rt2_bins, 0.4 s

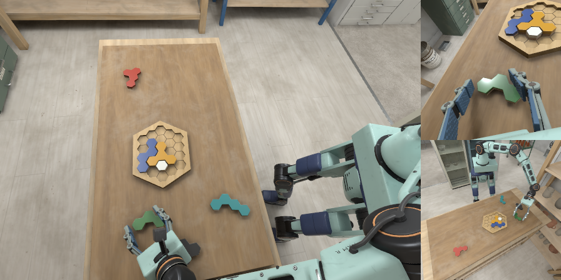R 700 223 51, 53 -53 -66, -71 -71 0, 77. Base. Camera 585 287 719, -5 -47 -88, -99 -11 12

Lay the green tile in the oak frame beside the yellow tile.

0 129 128 127 128 128 129 112 128 128 128
